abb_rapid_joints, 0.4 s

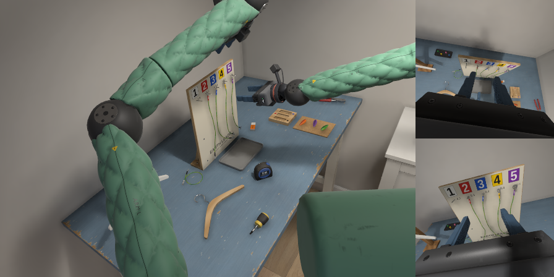R joints 137 48 -143 112 -15 -16 -48, 887 -216 345, 82 52 -23, 54 -84 0, 70. L joints 114 5 -82 71 -112 104 87, 888 -145 543, 61 23 -76, 43 -90 7, 40. Torso joints 578. Base. Camera -14 202 891, 78 -21 -60, -35 -93 -13
T_ROB_R: MoveAbsJ [136.8,47.5,-143.2,112.1,-14.7,-15.9,-47.7], vmax, fine, tool0;
T_ROB_R: g_MoveTo 69.6;
T_ROB_L: MoveAbsJ [114.2,4.7,-81.6,71.3,-112.0,103.7,86.8], vmax, fine, tool0;
T_ROB_L: g_MoveTo 40.0;
Set_torso [577.6];
Set_base [0.0,0.0,0.0];

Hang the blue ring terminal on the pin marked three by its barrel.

Stop;
